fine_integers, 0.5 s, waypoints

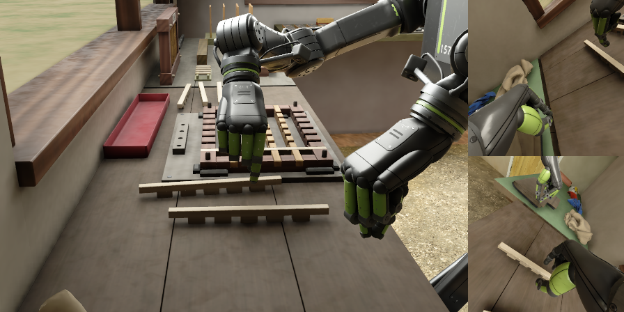R 525 113 69, -1 0 -100, 17 99 0, 19, tips 15 23 125, 15 71 125, 6 44 74, -10 40 66, -21 39 60. L 444 358 85, -1 -1 -100, -100 -1 1, 0, tips 14 -38 123, 19 -49 125, 6 -44 68, -10 -41 60, -21 -40 55. Base. Camera 706 836 378, -19 -91 -36, -98 20 -1
52542,11264,6893,-2699,-31244,-56,1914,1534,2299,12482,1510,7057,12531,612,4368,7420,-963,4035,6589,-2147,3913,5960,44382,35791,8473,22182,-22039,-23,0,1366,-3825,12301,1894,-4887,12495,615,-4379,6848,-991,-4114,6034,-2141,-4023,5465,0,0,0

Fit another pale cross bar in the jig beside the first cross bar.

53559,13523,4120,-2874,-31236,-26,1897,1510,2274,12476,1404,7113,12527,572,4312,7334,-974,4012,6575,-2113,3931,5918,44382,35761,8466,22357,-22031,33,0,1460,-4128,12221,1885,-5103,12483,613,-4379,6838,-999,-4119,6026,-2058,-4037,5542,3,-8,3
